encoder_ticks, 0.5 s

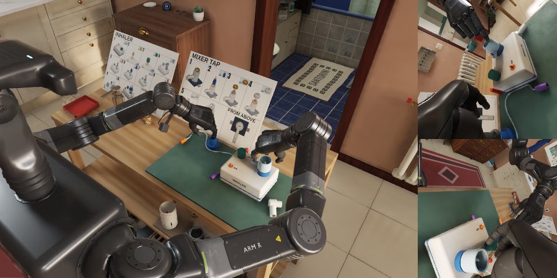R joints 72 30 -55 60 102 -85 -99, 583 -156 160, 31 16 -94, -44 90 1, 37, tips 15 11 125, 15 82 125, 7 43 74, -10 41 64, -22 40 58. L joints 55 28 -46 91 57 -66 -29, 577 87 143, 35 6 -94, -39 92 -9, 23, tips 15 -21 124, 15 -73 125, 6 -44 74, -10 -40 66, -21 -39 60. Torso joints 335. Base. Camera -96 -452 883, 59 46 -66, 61 -79 -1
2864,2385,1417,2726,3204,1076,926,37,15,11,125,15,82,125,7,43,74,-10,41,64,-22,40,58,2672,2363,1528,3085,2692,1297,1720,23,15,-21,124,15,-73,125,6,-44,74,-10,-40,66,-21,-39,60,335,0,0,2048

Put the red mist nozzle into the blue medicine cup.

2749,2627,1489,3007,3257,1202,1142,37,15,11,125,15,83,125,7,44,73,-10,40,66,-21,40,59,2772,2133,1454,2754,2610,1371,1664,23,15,-20,124,15,-74,125,6,-43,74,-10,-40,66,-22,-40,60,335,0,0,2048
